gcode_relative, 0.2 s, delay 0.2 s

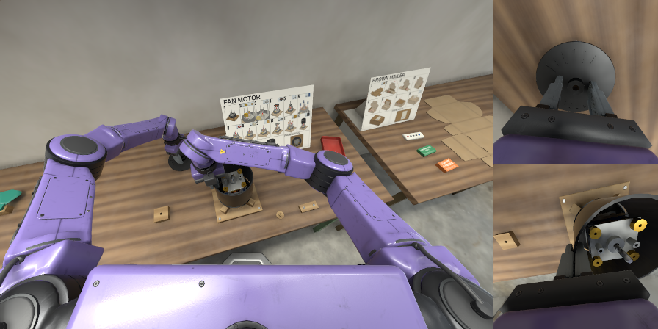R 393 117 162, -1 -3 -100, 27 -96 2, 7. L 612 320 21, 0 1 -100, -97 25 0, 48. Base. Head 0 57. Camera 120 0 720, 54 0 -84, 0 -100 0

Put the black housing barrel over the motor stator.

T1 G91 G1 X-0.2 Y-0.8 Z-4.1 A0.0 B0.0 C0.0 S0.0
